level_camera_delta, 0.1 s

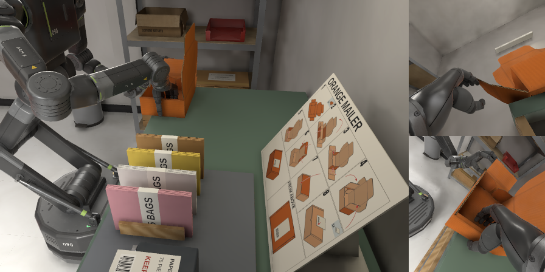R -151 532 956, 0 100 -3, 12 3 99, 51, tips 15 13 124, 21 78 125, 4 80 125, -12 81 122, -27 83 110. L -167 509 1261, 95 -8 -30, 5 99 -11, 44, tips 16 -26 125, 20 -81 127, 4 -89 125, -13 -94 122, -28 -95 107. Base. Camera 1370, 0 56 83, 100 -1 0

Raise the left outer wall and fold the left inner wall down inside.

R499506497498500500499t500501500i500500500m500500501r500499500l500499500 L508478474502509500523t499518500i501494498m500503500r500508500l500505501 B500500500
